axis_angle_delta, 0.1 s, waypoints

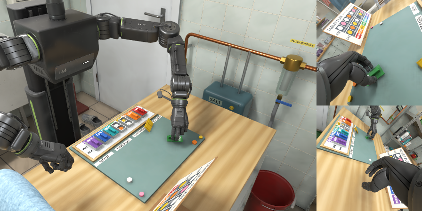R 465 -344 128, 1 0 -100, 50 86 1, 23, tips 12 21 104, 19 57 105, 5 58 106, -9 34 55, -18 33 50. L 585 85 33, 0 0 -100, -61 79 0, 22, tips 12 -22 105, 20 -57 105, 5 -57 105, -8 -34 55, -18 -33 50. Base. Camera 967 -589 699, -47 68 -57, 80 60 5

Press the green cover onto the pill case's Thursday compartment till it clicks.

right position: 0.0 0.0 0.0; gripper: 2.4; thumb: 0.0 0.0 0.0; middle: 0.0 0.0 0.0; ring: 0.0 0.0 0.0; little: 0.1 0.0 -0.1
left position: 0.0 0.0 -0.3; rotation: -0.04 -0.06 -1.00 0.8; gripper: 2.2; thumb: 0.0 -0.1 0.0; index: 0.0 0.0 0.0; middle: 0.0 0.0 0.0; ring: 0.0 0.0 -0.1; little: 0.0 0.0 -0.1
base: 0.0 0.0 0.0
